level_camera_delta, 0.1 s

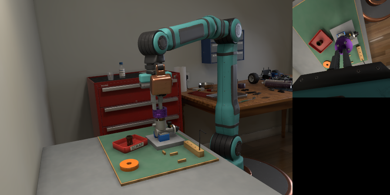R 24 215 872, 0 100 0, 98 0 18, 11. Camera 372, -2 20 98, 100 8 0

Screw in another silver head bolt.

R500500500500420500500
